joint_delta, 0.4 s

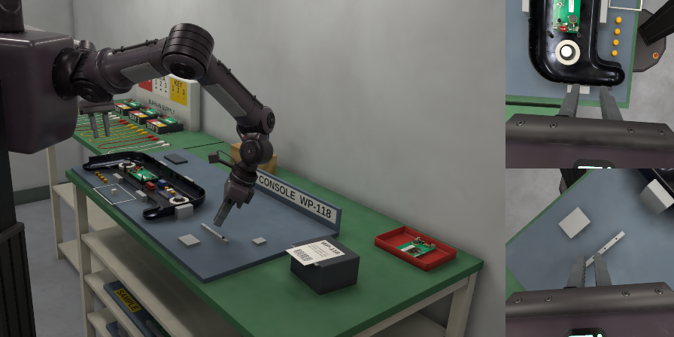R joints 44 119 -86 104 -62 33 -34, 138 -520 71, -13 40 -91, 95 32 0, 13. L joints 106 22 -119 83 -59 35 29, 509 52 131, -20 -28 -94, -81 59 0, 30. Torso joints 772. Base. Camera -1024 -943 664, 90 26 -34, 29 -95 4

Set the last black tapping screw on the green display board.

R488469459452534501463500 L500501500500500500500500 B500500500
